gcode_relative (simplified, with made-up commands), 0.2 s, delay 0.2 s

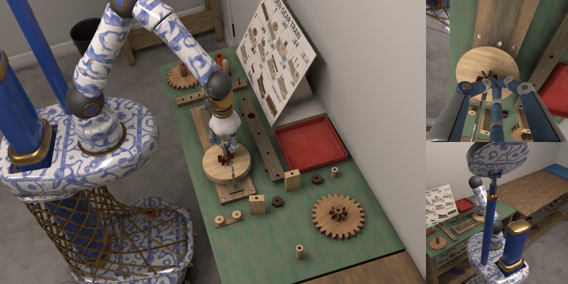R 459 -108 931, 0 0 -100, 100 -6 0, 3, tips 0 -10 146, 7 4 146, -9 5 147. Base. Camera 488 -1097 2092, -5 66 -75, 99 -8 -13

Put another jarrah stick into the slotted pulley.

G91 G1 X0.1 Y0.0 Z-0.3 A0.0 B0.0 C0.0 S4.6
M100 (thumb) 0.0 -2.6 0.7
M100 (index) 1.0 0.3 0.7
M100 (middle) -2.0 0.8 0.5
